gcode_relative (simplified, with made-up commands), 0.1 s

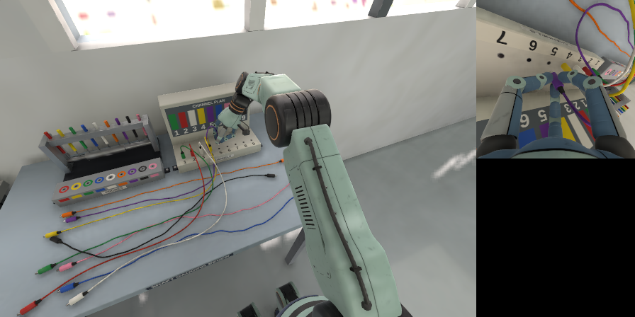R 641 -6 94, 9 48 -88, 14 86 48, 10, tips 0 -13 144, 12 6 145, -12 5 145. Base. Camera 47 177 631, 62 -29 -73, -42 -91 0

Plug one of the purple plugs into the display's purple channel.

G91 G1 X-4.1 Y-0.8 Z-4.5 A0.4 B-0.4 C-0.3 S0.0
